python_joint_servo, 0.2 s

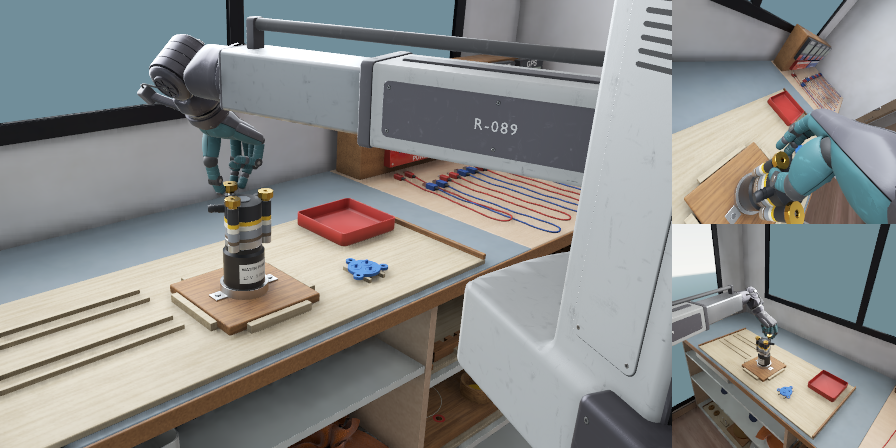R joints -38 89 190 -37 -89 90, 658 341 201, 1 1 -100, 62 -78 0, 27, tips 15 27 121, 24 69 122, 7 69 123, -9 31 76, -18 32 66. Torso joints 710. Base. Camera -399 533 572, 87 -31 -38, -32 -95 3
arm.servo_j([-0.667, 1.560, 0.190, -0.642, -1.550, 1.578])
arm.gripper.move(0.027)
arm.move_thumb(0.015, 0.027, 0.121)
arm.move_index(0.024, 0.069, 0.122)
arm.move_middle(0.007, 0.069, 0.123)
arm.move_ring(-0.009, 0.031, 0.076)
arm.move_little(-0.018, 0.032, 0.066)
torso.move(0.710)
base.move(0.000, 0.000, 0.000)

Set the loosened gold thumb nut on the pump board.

arm.servo_j([-0.660, 1.560, 0.249, -0.590, -1.856, 1.988])
arm.move_thumb(0.015, 0.026, 0.122)
arm.move_middle(0.006, 0.068, 0.123)
arm.move_little(-0.018, 0.033, 0.070)
